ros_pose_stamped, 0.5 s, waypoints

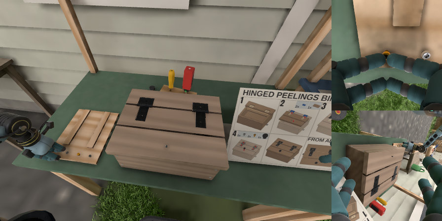R 273 -289 320, -8 82 -57, -20 54 82, 99, tips 19 -58 131, 19 58 131, -19 58 131, -19 -58 131. L 315 504 2, 0 0 -100, 0 -100 0, 1, tips 19 8 110, 19 -9 110, -19 -7 109, -19 6 109. Base. Head 8 49. Camera 128 11 581, 65 9 -76, 14 -99 0
right_pose: {position: {x: 0.2727, y: -0.2894, z: 0.3201}, orientation: {x: -0.107, y: 0.878, z: 0.466, w: 0.009}}
right_gripper: {position: 0.0991}
right_thumb: {thumb_x: 0.0189, thumb_y: -0.0577, thumb_z: 0.1307}
right_index: {index_x: 0.0186, index_y: 0.0576, index_z: 0.1311}
right_middle: {middle_x: -0.0186, middle_y: 0.0577, middle_z: 0.1313}
right_ring: {ring_x: -0.0186, ring_y: -0.0580, ring_z: 0.1311}
left_pose: {position: {x: 0.3151, y: 0.5036, z: 0.0015}, orientation: {x: -1.000, y: -0.001, z: 0.002, w: 0.001}}
left_gripper: {position: 0.0005}
left_thumb: {thumb_x: 0.0186, thumb_y: 0.0076, thumb_z: 0.1095}
left_index: {index_x: 0.0186, index_y: -0.0091, index_z: 0.1099}
left_middle: {middle_x: -0.0186, middle_y: -0.0067, middle_z: 0.1087}
left_ring: {ring_x: -0.0186, ring_y: 0.0065, ring_z: 0.1087}
base: {forward: 0.0000, left: 0.0000, turn_left: 0.000}
head: {pan: 0.138, tilt: 0.856}

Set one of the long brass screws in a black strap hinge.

right_pose: {position: {x: 0.2730, y: -0.2892, z: 0.3202}, orientation: {x: -0.107, y: 0.878, z: 0.466, w: 0.009}}
right_gripper: {position: 0.0998}
right_thumb: {thumb_x: 0.0189, thumb_y: -0.0578, thumb_z: 0.1306}
right_index: {index_x: 0.0186, index_y: 0.0570, index_z: 0.1313}
right_middle: {middle_x: -0.0186, middle_y: 0.0574, middle_z: 0.1311}
right_ring: {ring_x: -0.0186, ring_y: -0.0590, ring_z: 0.1310}
left_pose: {position: {x: 0.3897, y: 0.3817, z: 0.1390}, orientation: {x: -1.000, y: 0.000, z: 0.002, w: 0.001}}
left_gripper: {position: 0.0000}
left_thumb: {thumb_x: 0.0186, thumb_y: 0.0057, thumb_z: 0.1078}
left_index: {index_x: 0.0186, index_y: -0.0060, index_z: 0.1076}
left_middle: {middle_x: -0.0186, middle_y: -0.0048, middle_z: 0.1077}
left_ring: {ring_x: -0.0186, ring_y: 0.0046, ring_z: 0.1077}
base: {forward: 0.0001, left: 0.0001, turn_left: 0.000}
